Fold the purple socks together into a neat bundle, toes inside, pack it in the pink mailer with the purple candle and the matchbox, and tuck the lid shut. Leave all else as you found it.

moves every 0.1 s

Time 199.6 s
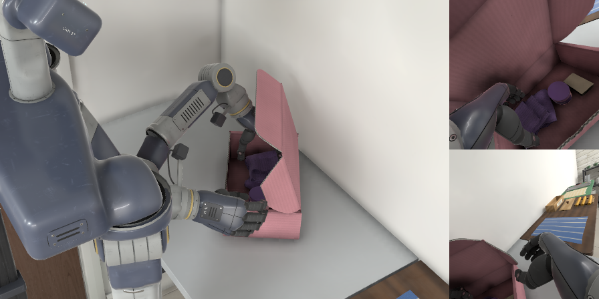C540 R521754516556549567579493439029t515525624i521569625m504568625r488569621l473571609e471767430 L529778579500600501403500524080t515500625i521405626m504405625r488405622l473410609e457754534

L492481499t500489500i500511500m500512500r500511500l499503501
L491482499t500498500i500501500m500501500r500506500l499500500
L490483500t501492500i500504500m500503500r500504500l500500499
L490483501499499500500t500494500i500507500m500507500r500505500l500502499
L488484503497497499500t500490500i500511500m500512500r500512500l500507499
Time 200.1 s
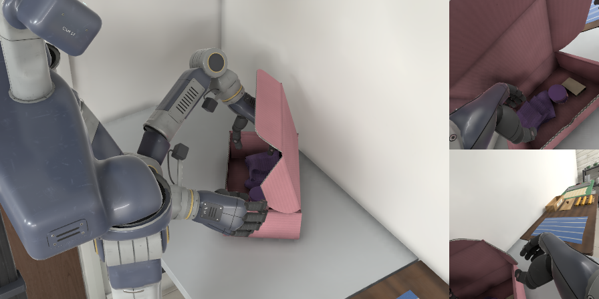C540 R521754516556549567579493439029t515525624i521569625m504568625r488569621l473571609e471767430 L524769579501600499403501523058t515489625i521416626m504416625r488416622l473416610e459753534

L485484505495494497500t500489500i500511500m500512500r500512500
L482485509492491496500t500490500i500512500m500512500r500512500l499509499
L481486511489488495500t500491500i500510500m500505500r500506500l500504500
L480487513488487494500t500497500m500505500r500505500l500505500
L481487513488487494500t500497500m500503500l500504500
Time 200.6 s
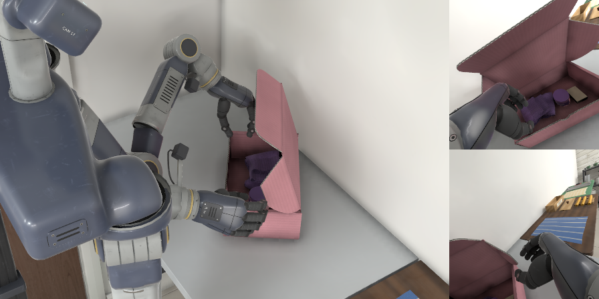C540 R521754516556549567579493439029t515525624i521569625m504568625r488569621l473571609e471767430 L515761584512598483401512502032t515477625i521431626m504429625r488430622l473426609e459753536

L484489512488487494500t500497499i500503499
L489492511489487494500t500498500i500501500
L494495511489486495500m500501500
L498496511488486495500e505496499
L499497511488487494500e506496498
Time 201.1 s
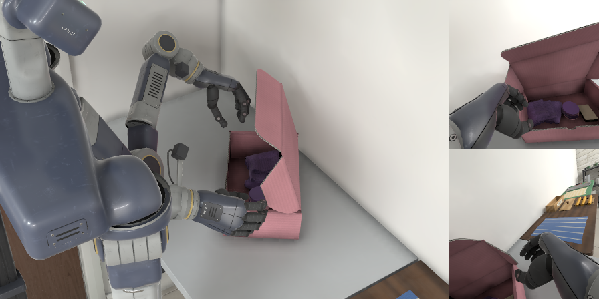C540 R521754516556549567579493439029t515525624i521569625m504568625r488569621l473571609e471767430 L512758590528590467406520473028t515475625i521432626m504432625r488431622l472429609e460752537

L499498510489487494500
L499498510489487494500
L499497510489487494500
L500497510489487494500
L500498510488486494500
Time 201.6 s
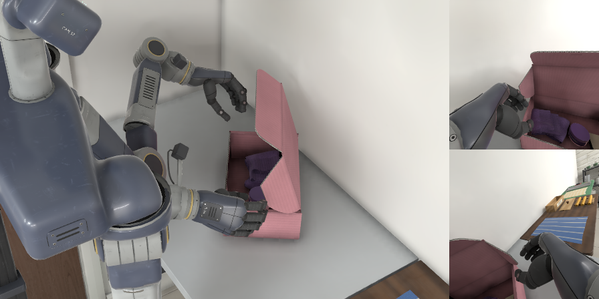C540 R521754516556549567579493439029t515525624i521569625m504568625r488569621l473571609e471767430 L512756596547577458418521446028t515475625i521432626m504432625r488431622l472429609e461752535

L499498510488486494500
L499498510489487494500
L501499510489487494500
L503499509489487494500
L507499509489487494500
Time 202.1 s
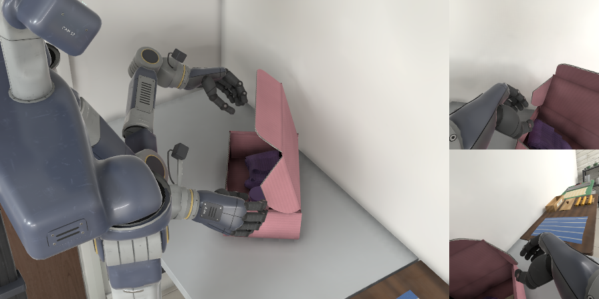C540 R521754516556549567579493439029t515525624i521569625m504568625r488569621l473571609e471767430 L514755602566561457437514424028t515475625i521432626m504432625r488431622l472429609e462751532

L510500510489486494500e509493491
L512501509489487495500
L513500508490488495500
L510500506492491496500
L506500503495494497500
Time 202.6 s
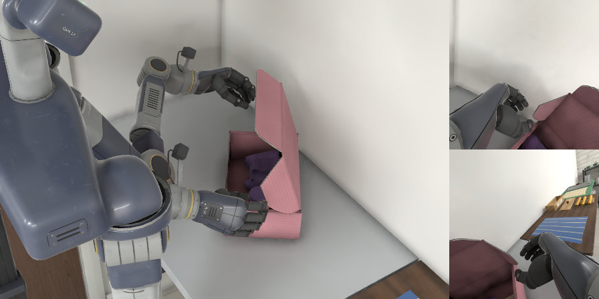C540 R521754516556549567579493439029t515525624i521569625m504568625r488569621l473571609e471767430 L521755607580547462455504411028t515475625i521432626m504432625r488431622l472429609e466748528

L502499501498497499500
L500499500
hold
hold
R502499501 L502498498
R504498504 L505497496
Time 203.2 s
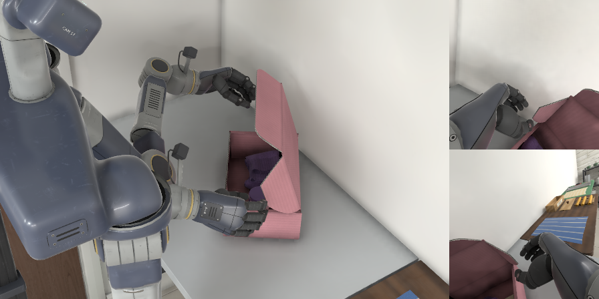C540 R521753516556549567579493439029t515525624i521569625m504568625r488569621l473571609e471767430 L522755607580546463457503410028t515475625i521432626m504432625r488431622l472429609e466747527

R508496507 L510496493
R511495510 L514494492
R513495512 L515493491
R512496511 L514494491e498501494
R507497506 L509496494e488511499
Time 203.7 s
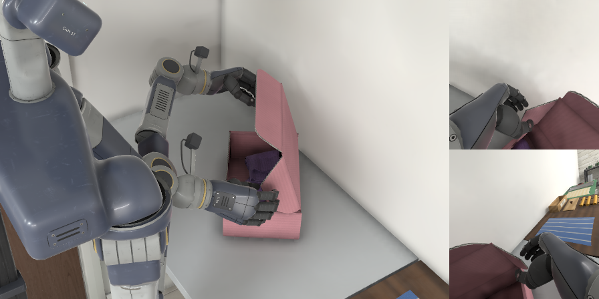C540 R527752522556549567579493439029t515525624i521569625m504568625r488569621l473571609e469768437 L529752603580547463457503410028t515475625i521432626m504432625r488431622l472429609e467747524

Le480518505
Le478519508
L498499500500500499500e478517509
L499499499e478515510
Le479513510
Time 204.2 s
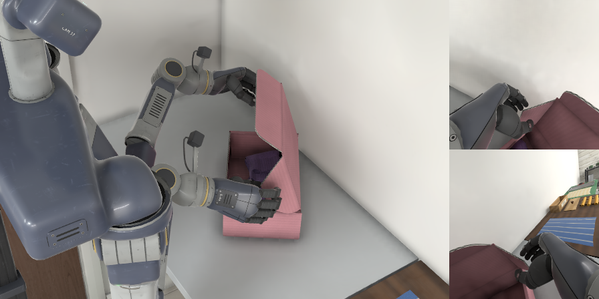C540 R528751523556549567579493439029t515525624i521569625m504568625r488569621l473571609e469768438 L530752603580546463457503410028t515475625i521432626m504432625r488431622l472429609e455756528

Le480511510
R500499500t500504500i500497500m500495500r500497500l500496500 L500499499t500495500i500505500m500505500r500505500l500504500e482509510
R501499502t500505500i500496500r500496500l500495500 L502498498t500494500i500506500r500506500l500505500e488506507
R503498503t500505500i500496500m500495500r500496500l500495500 L504498497t500494500i500506500m500505500r500506500l500505500e495503503
Rt500504500i500496500m500495500r500496500l500495500 L503498497t500495500i500506500m500505500r500506500l500505500e498501501
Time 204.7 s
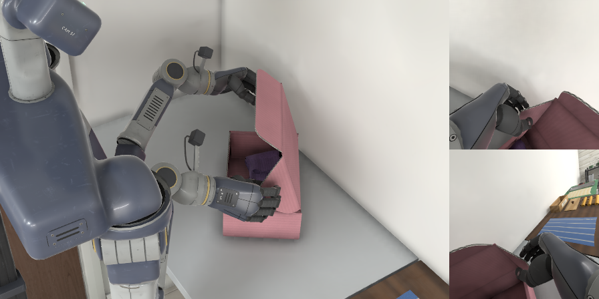C540 R528751524556549567579493439020t515529624i521565625m504563625r488565621l472566609e469768439 L531752602581546463457503410017t515469625i521437626m504437625r488437622l472433609e448760532

R501499500t500504500i500496500m500495500r500496500l500496500 Lt500495500i500506500m500505500r500506500l500505500
Rt500504500i500496500m500494500r500496500l500495500 Lt500495500i500506500m500506500r500506500l500505500
Rt500504500i500496500m500494500r500496500l500496500 Lt500495500i500506500m500506500r500506500l500505500
Rt500504500i500496500m500494500r500496500l500496500 Lt500495500i500507500m500506500r500506500l500505500
Rt500504500i500496500m500499499r500496500l500495500 Lt500495500m500506500l500505500
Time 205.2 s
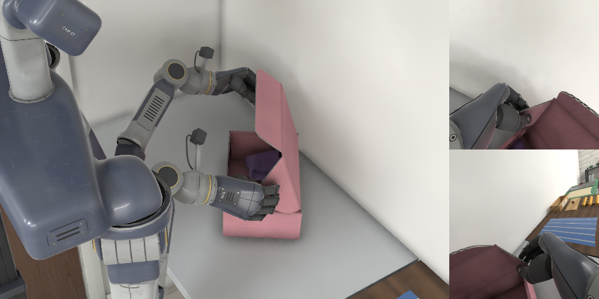C540 R529751524556549567579493439007t515535624i521559625m504555626r488559621l472559609e469768440 L531752602581546463457503410002t515463625i521446626m504445626r487446622l472441609e447760532

Rt500504500i500495500r500496500l500495500 Lt500497499i500503499m500501499r500502499l500509500
Rt500505500i500495500r500496500l500495500 Lt500490496i500504498m500501498r500503499
R502499497501499500500t500505500i500495500r500496500 L500499497500499500500t501485494i500506497m500502498
R505499495501498500500t500503499i500498499m500499500r500495500 L500498495500498500500t501484494i499507497
R510498493500497500500t500508496i500495497m500498499 L500497492500496501500i499508497m500503499r501504498
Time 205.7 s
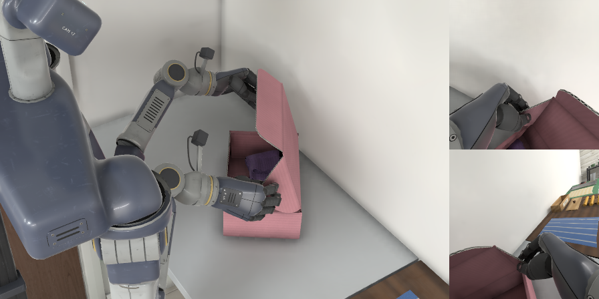C540 R530750523555548568580493440002t515539625i521555626m504556625r488553622l472553609e469768438 L531751601581546464458503409000t515461624i521447626m504447625r487447622l472450609e447761531

R514498490500496501500t501514494i500494497m500497499r500498499 L500496489500494501500i499509497
R519497487500495502500t501515494m500497499r500498499 L500496484500493501500
R521496486500495502500t501514495 L499495481499492502500r500502499
R521496487501496501500i499494498r500499499 L499495478499491502500
R521497488501497501500r500499499 L499496477500491501500
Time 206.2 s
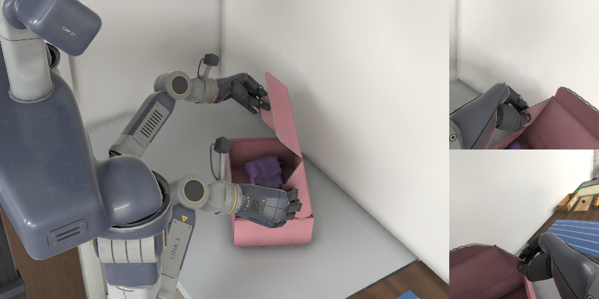C540 R540749517548550572585495447000t516540624i521554625m504554625r487552621l472553609e469767433 L531750593584549475471502404000t515461624i521447626m504447625r487449621l472450609e440763524

R520497488 L499496476500490501500
R519496489501499501500 L498496474499490501500
R518497490 L498497473499490500500
R517498491 L498498472500489500500i499511496r500499500
R515499492500501501500 L499498472500489500500r500501500
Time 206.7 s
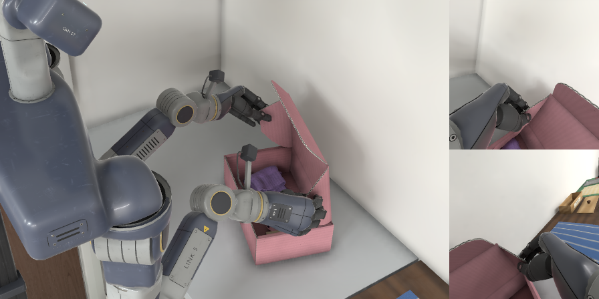C540 R551748511546550573586497448000t516540624i521555625m504554625r487552621l472553609e468767433 L531748580586550493491502400000t516461624i521446626m504448625r487450621l472450609e429766518

R513499493 L499499472499490500500
R512500494501501500500t500511496i500492497 L499500471499491501500
R511500495501502500500 L499500471500491500500
R510499496501503500500 L500500471500490500500
R508499497500503500500 L501500471499491500500
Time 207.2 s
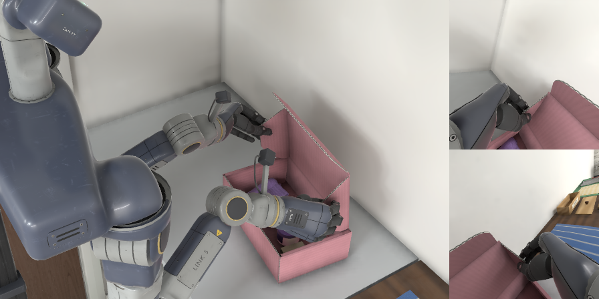C540 R558748507548550572583499445000t516541624i521556626m504554625r487552620l472553609e468768437 L530748567586550510511502401000t516461624i520445627m504448625r487451621l472450609e425766516

R507500498500503500500 L503500473499492500500
R505500499500502500500 L503500477499494500500t500487495i500512495m500501500
R502499501501501500500 L502500482499496500500e506497489
R500499502 L502500488500498500500e504497491
R499500503500500500500 L502500492
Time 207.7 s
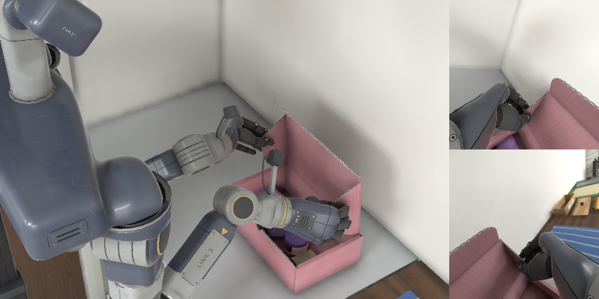C540 R562748506552550569580499441000t517541624i521557626m504554625r487552620l472553609e468768439 L530748558584550521524502403000t517460624i521444627m504447625r487451621l472450609e427765511

hold
L501501497t498488495
hold
R496499503
Rt498510496
R495500503t499513495i499488495m500496498 L500501496t498485494i499515494m501502499r500501500
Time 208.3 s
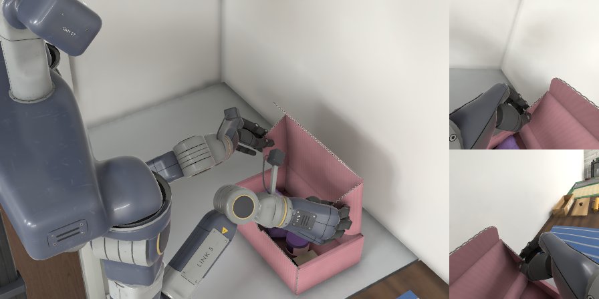C540 R562748505553550569580499440000t517541624i521557626m504554625r487552620l472553609e468768440 L530748557584550522524502403000t517460624i521444627m504447625r487451621l472450609e427765510

R494503502501498499500t499514495 L498503495500502499500t498484494i499516494
R490506500502498498500 L495507493500502498500
R486510497502499497500m501496498 L491512490501502497500m500503499r500501500
R484515494503499496500i499487496 L488516489502502496500
R483521492503499495500e499493454 L485521489503504495500
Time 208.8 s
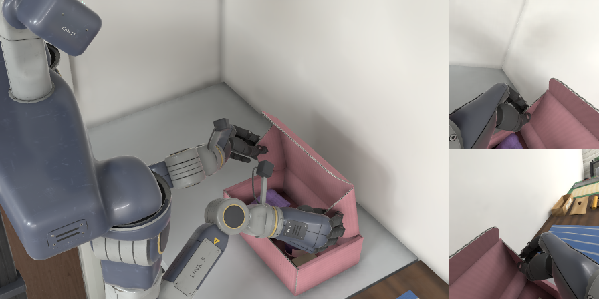C540 R558752503555545570580497440000t516541624i521557626m504555625r487552620l472553609e466767428 L526752555586545523524503403000t516460624i520444627m504447625r487452621l472450609e419767518

R483523491503498495500e501491454 L485523490503505496500
R486522492503498496500 L488523493503505497500r501502499
R490519494503499497500 L491520495502504498500
R494514496501499498500t499513495i499486495 L494515497501503499500
R496509498500499499500 L496510499
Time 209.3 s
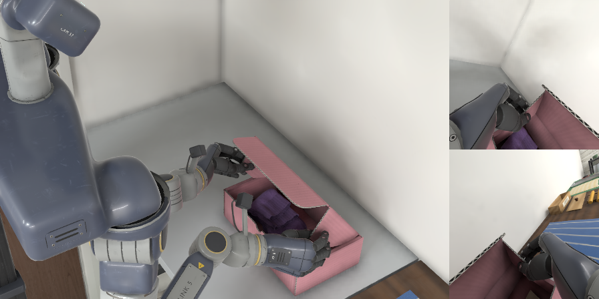C540 R553760498558537573579493440000t516541624i521556626m504554624r487552620l472553609e466763411 L519760552591536521519508402000t515460624i521444627m504447625r488453621l472450609e407767534

R497506500 L499507499499502501500
hold
L501503499
hold
Rt500508497i500493497m500498499
Rt500501500i500499500m500499500
Rt500499500i500501500m500501500r500502500l500502500
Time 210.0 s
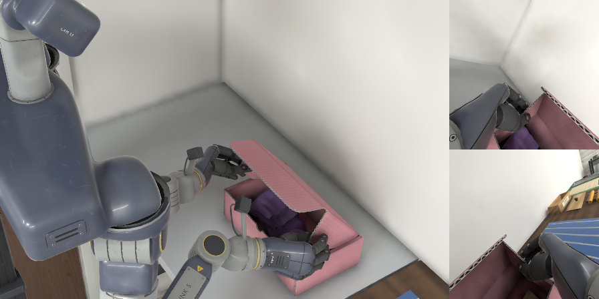C540 R553762498558536573580493440001t516540624i521557626m504554625r487552620l472553609e466762410 L519761552591536520518508402000t514460624i521444627m504447625r488453621l472450609e406767535

Rt500498500i500503500m500503500r500503500l500503500
R499501501t499496500i500503500m500504500r500505500l500504500 Lt502484494i499516493r499500500
R499500500500499500500t499494500i500504499m500506500r500507500l499508500
Rr500507501l500507500
Rt500496500m500503500l500506500
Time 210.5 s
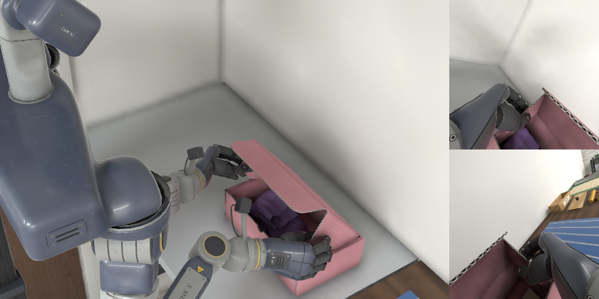C540 R553762498557537573580493441014t515534624i521564625m504561625r487560621l472562609e466762410 L519761552591536520518508402000t515460624i520445626m504447625r487453621l472450609e406767535

Rl501503500
hold
Ri500498499r500501500 Li499517493r501501500
Rm500501500
R497499499t500497500i500501499m500504500r500504500l500504500
R494499496i500501500
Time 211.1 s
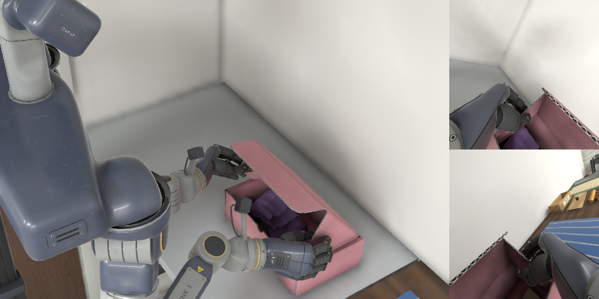C540 R552762498557537573580493441017t515532624i521564625m504563625r487563621l472565609e466762410 L519761552591536519518508402000t515460624i517446626m504447625r488453621l472450609e406767535

R489498491t500497500m500502500
R485496486499500500500
R486496486499499500500
R492498492e488495493
Re480500506
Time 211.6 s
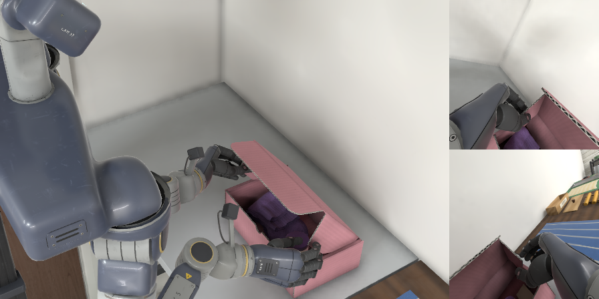C540 R546761493557538573581492442021t515529624i521565625m504565625r487566621l472568609e464758402 L519761552591536519518508402000t515460624i517446626m504447625r488453621l472450609e406767535

Re479502511
Re481502510
Re482502510
Re483501511
Re483501511
